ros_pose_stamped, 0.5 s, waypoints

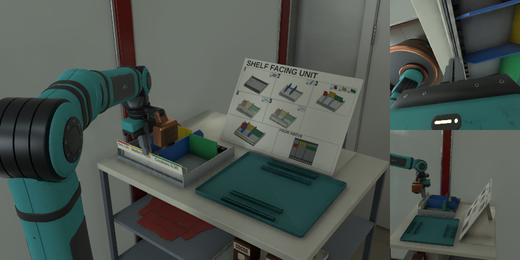R 472 314 81, 12 1 -99, 99 10 12, 2. Camera -188 -601 658, 62 66 -42, 72 -69 -2
pose: {position: {x: 0.4718, y: 0.3143, z: 0.0807}, orientation: {x: 0.669, y: 0.741, z: 0.043, w: 0.042}}
gripper: {position: 0.0018}

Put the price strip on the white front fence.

pose: {position: {x: 0.4745, y: 0.3144, z: 0.0438}, orientation: {x: 0.669, y: 0.741, z: 0.043, w: 0.042}}
gripper: {position: 0.0004}
